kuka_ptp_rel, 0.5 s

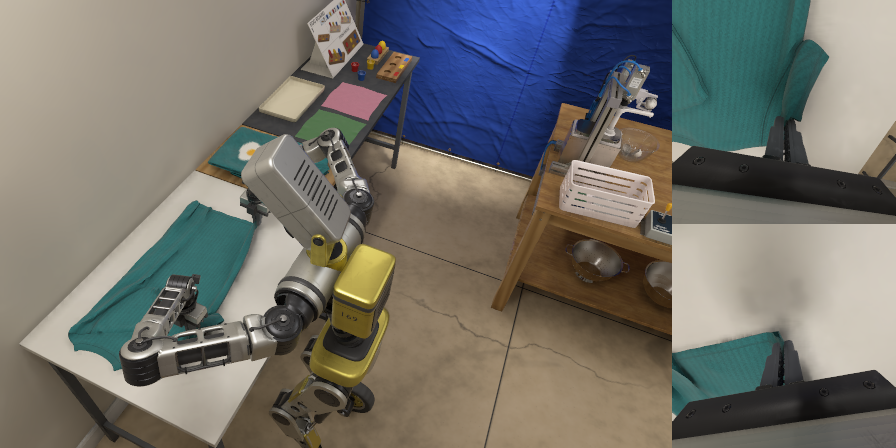R joints 94 56 -119 95 -93 61 -51, 461 -312 45, 7 0 -100, -100 -1 -7, 4. L joints 99 47 -118 117 -97 68 -19, 388 184 90, 5 0 -100, -100 -1 -5, 4. Torso joints 426. Base. Camera -282 736 1385, 26 -63 -73, -91 -42 4

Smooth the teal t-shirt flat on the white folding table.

R: PTP_REL {A1 0.76, A2 -0.67, A3 0.99, A4 -1.65, A5 1.08, A6 1.08, A7 -1.34}
R: GRIP(0.0)
L: PTP_REL {A1 2.67, A2 -1.55, A3 3.53, A4 -6.53, A5 5.19, A6 3.08, A7 -6.10}
L: GRIP(5.3)
